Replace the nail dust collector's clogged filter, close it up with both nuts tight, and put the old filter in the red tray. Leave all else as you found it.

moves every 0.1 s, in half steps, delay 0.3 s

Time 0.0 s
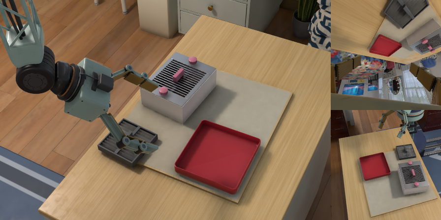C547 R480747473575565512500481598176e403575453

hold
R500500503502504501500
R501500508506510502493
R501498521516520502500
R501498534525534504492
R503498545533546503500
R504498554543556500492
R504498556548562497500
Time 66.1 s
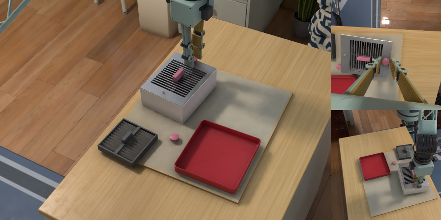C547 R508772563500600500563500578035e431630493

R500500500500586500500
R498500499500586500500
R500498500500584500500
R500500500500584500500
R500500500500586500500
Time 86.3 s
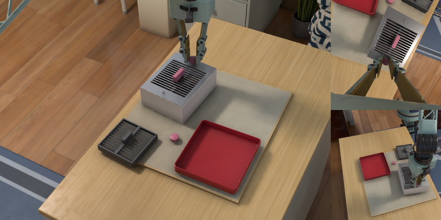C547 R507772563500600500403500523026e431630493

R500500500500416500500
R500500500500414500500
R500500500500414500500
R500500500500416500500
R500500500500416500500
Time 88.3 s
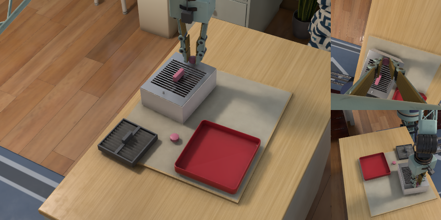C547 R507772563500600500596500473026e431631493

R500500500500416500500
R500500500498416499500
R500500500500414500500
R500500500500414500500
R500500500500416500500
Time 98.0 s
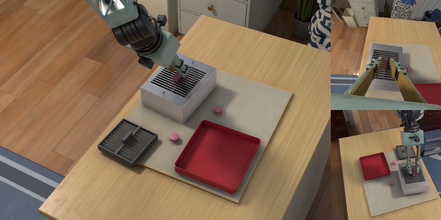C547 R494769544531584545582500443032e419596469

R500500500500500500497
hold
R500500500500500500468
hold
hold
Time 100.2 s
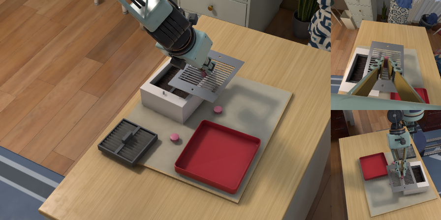C547 R519762537531583547584500446013e428599460

R604502474500494500500
R600506476500496500500
R583526481498498499500
R561550487500498497500
R534576496502498494500
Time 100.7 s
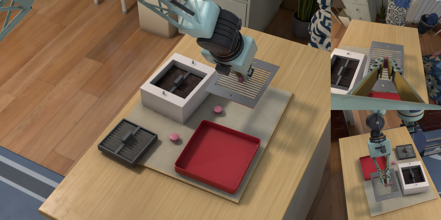C547 R546762529527584547587501450013e443610453

R516592499504498495500
R502590501
R497576500
R497552500498500499500
R498536499
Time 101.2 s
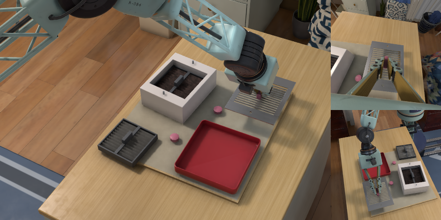C547 R558779527525584548588501453013e455627452

R498522499
R498518499
hold
hold
R500500500
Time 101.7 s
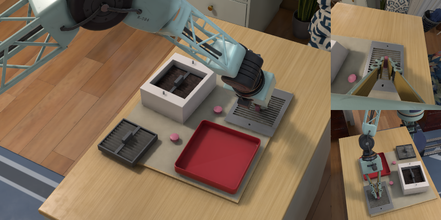C547 R557791526526584548588500453013e459636454

hold
R499502502500500500521
hold
hold
R500500500
hold
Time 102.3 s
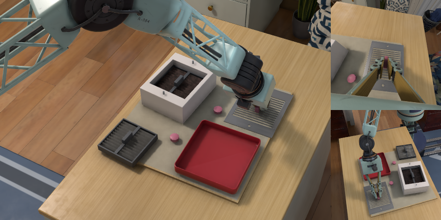C547 R557791527526584548588500453013e459637454

hold
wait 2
R500490500
R500476500
R500454500
R498436499
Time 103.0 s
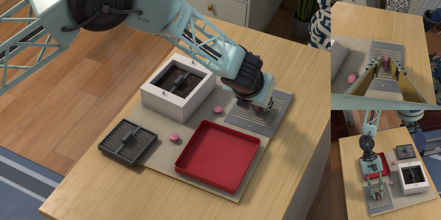C547 R557791527526584548588500453034e459636454

R494416501500502500500
R485402503500504500500
R464408510499504502500
R441426517499504502500
R416454526501504498500
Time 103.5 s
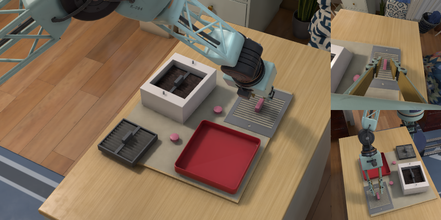C547 R557778527527583548588500452034e455627452

R401476530502506497503
R395492528501506498500
R394500529500504500504
R394502529499502502500
R391504529499502502500
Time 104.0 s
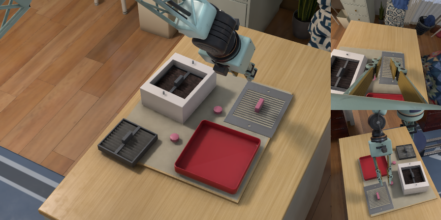C547 R541761531531582548585499448034e440608454

R388504530499502504500
R390508528498502506500
R402512525498502506500
R414516522498500506500
R439520516498500506500
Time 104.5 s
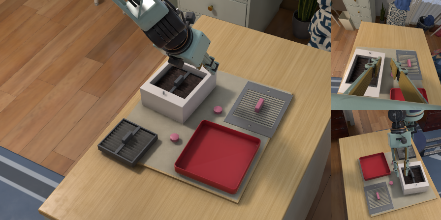C547 R513761539534582547583498444038e425597462

R465522509
R486518502
R496510499
hold
hold
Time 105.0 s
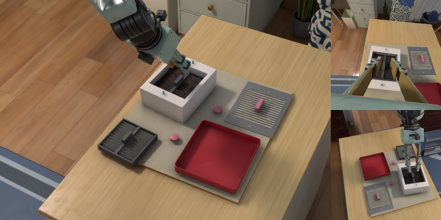C547 R495764544532583545582499443038e417594468

hold
hold
hold
R500508500
R500516500499500502497
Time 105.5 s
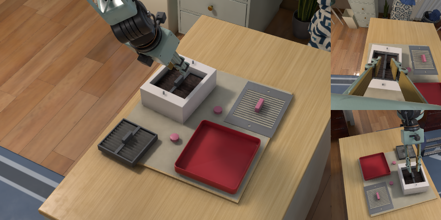C547 R494765544531584545582500443038e418594468

R502532501
R502540501500500500494
R500544500
R500536500
R500526500
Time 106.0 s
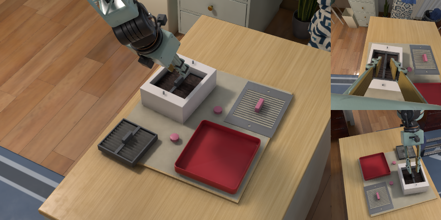C547 R495768544531584545582500443035e420596469

R500522500
hold
R500502500500500500497
hold
R500500500500500500470
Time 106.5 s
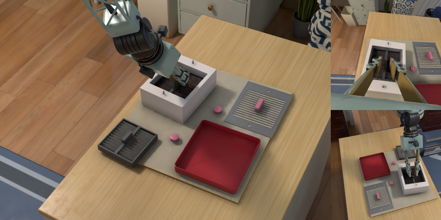C547 R495777544531584545582500443032e424602472

hold
hold
hold
hold
hold
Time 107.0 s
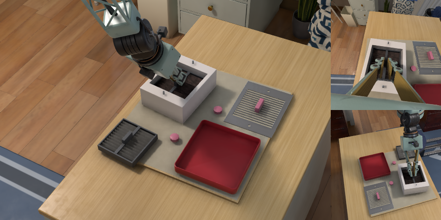C547 R494778544531584545582500443011e424603473

R500490500
R500480500
R498466499
R500456500
R500446500
R501440498
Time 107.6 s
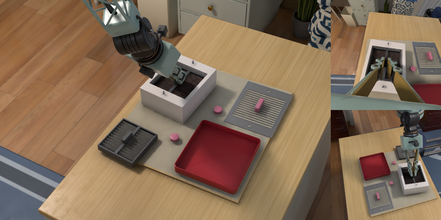C547 R495776544531584545582500443011e423601472

R504442485500500497500
R513446467501500496500
R525462438
R536478414
R541494398
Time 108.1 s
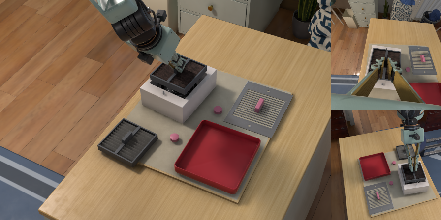C547 R495762543532584544582499443011e417592467

R542500396
R544500395
R544502395
R542500393499500502500
R542502396
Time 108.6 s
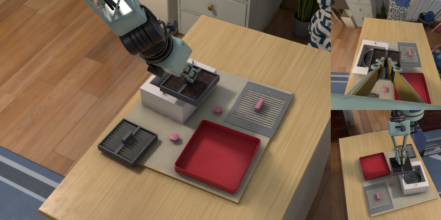C547 R504756521532583546582499443011e421587451

R542504396498500503500
R542508401
R535528416
R526548437
R517570465
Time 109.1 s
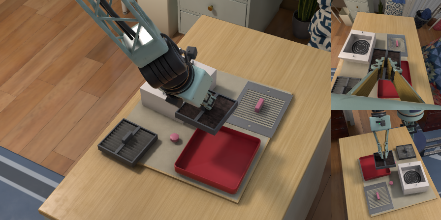C547 R515757494531583546583500444011e429587434

R508574483
R502560497
R500538500497500500500
R498516499
R500504500
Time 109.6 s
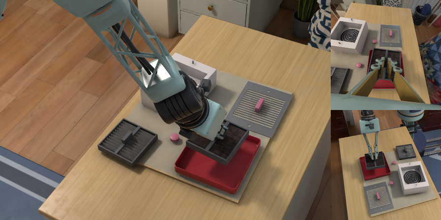C547 R521770479530584546583501444011e440596426

hold
hold
hold
hold
hold
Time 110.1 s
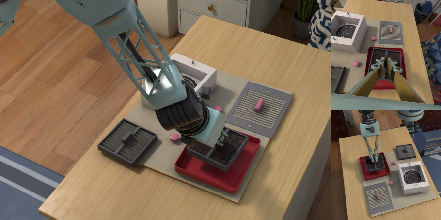C547 R521775479530584545583500444011e443599428

R500506497
R501514493
R502528491501500498500
R501536493
R501536496
R501530498
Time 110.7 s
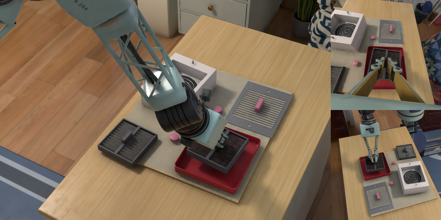C547 R521777478530584545583500444011e443600427

R500522500
R500518500
R500508500
hold
hold
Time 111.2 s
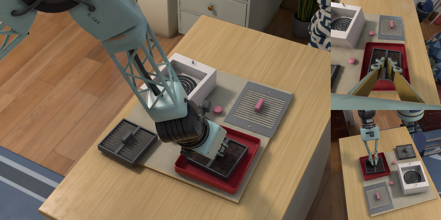C547 R521785478530584545583500444011e448606428

hold
R500502500500502500523
hold
hold
hold
hold
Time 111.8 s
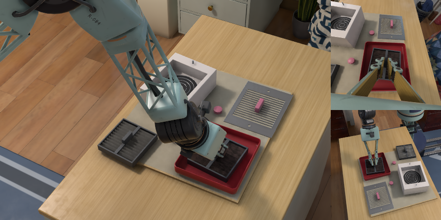C547 R521786478531584545583500444018e449607428

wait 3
R500488500
R500474500
R496456499
R489446501499498502500
R463448509
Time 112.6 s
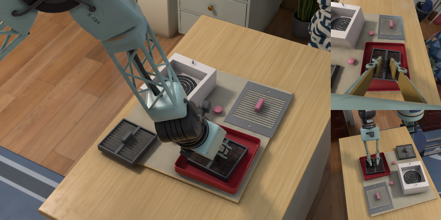C547 R521785478531584545582500443034e449606428

R435456518499500502503
R408476525
R394490529499500502500
R388498530499498502500
R385500530498498503500
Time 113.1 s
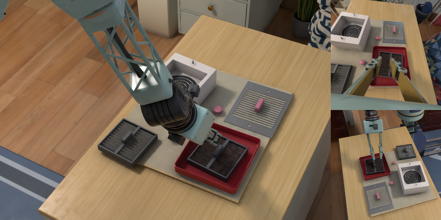C547 R512772480531584544582500443037e439595428

R387502529
R385504530
R388504530499498504503
R388506530
R400510528
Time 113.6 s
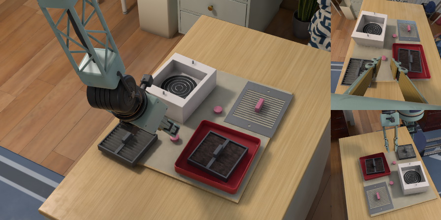C547 R483771487531585543582499443037e427587437

R413514524
R442518516
R468520508
R490514503
R497506500
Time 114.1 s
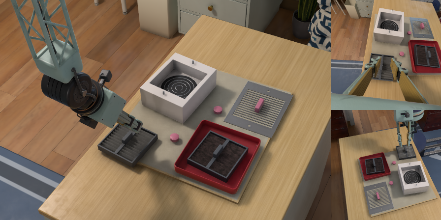C547 R458773494531585542582499443040e418584449

hold
hold
R500500500499500502500
hold
hold
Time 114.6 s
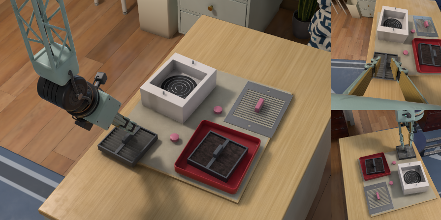C547 R455775494529585543583500444040e419586452

hold
R500506500
R500516500500500500495
R500530500
R500538500500498500494
R500538500
